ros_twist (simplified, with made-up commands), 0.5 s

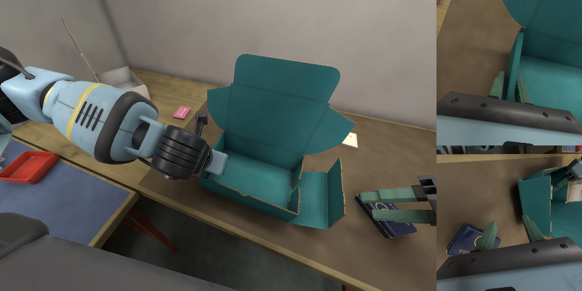R 409 -269 71, 12 66 -74, 14 73 67, 55. L 482 90 28, 57 -12 -82, -19 -98 1, 22. Base. Head 13 48. Camera 217 17 399, 65 15 -75, 22 -98 0

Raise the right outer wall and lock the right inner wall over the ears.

right_twist: {linear: {x: 0.014, y: 0.061, z: 0.009}, angular: {x: 0.00, y: 0.00, z: 0.00}}
right_gripper: {position: 0.055}
left_twist: {linear: {x: 0.001, y: 0.000, z: -0.004}, angular: {x: 0.00, y: 0.00, z: 0.00}}
left_gripper: {position: 0.022}
cmd_vel: {linear: {x: 0.000, y: 0.000}, angular: {z: 0.000}}
head: {pan: 0.00, tilt: 0.00}
